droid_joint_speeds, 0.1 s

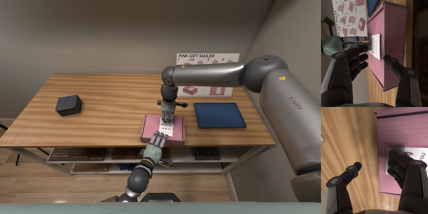R joints 89 12 -111 81 -67 -9 -15, 591 -46 99, 21 -3 -98, -97 9 -21, 59, tips 0 -39 145, 23 38 146, 0 38 147, -23 38 147. L joints -3 29 -71 121 50 -27 3, 421 -5 106, 86 -36 -36, -33 14 -93, 34, tips 0 30 145, 23 -22 147, 0 -22 147, -23 -22 147. Torso joints 804. Base. Camera 128 0 725, 63 0 -78, 0 -100 0

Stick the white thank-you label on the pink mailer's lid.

[0.00, 0.03, 0.01, 0.11, -0.02, -0.05, 0.07, 0.51, 0.000, 0.000, 0.000, 0.000, 0.000, 0.000, 0.000, 0.000, 0.000, 0.000, 0.000, 0.000, 0.14, 0.68, 0.07, 0.25, -0.65, 0.09, 0.63, 0.69, 0.000, 0.000, 0.000, 0.000, -0.033, 0.000, 0.000, -0.028, 0.000, 0.000, -0.033, 0.000, -0.001, 0.000, 0.000, 0.00]
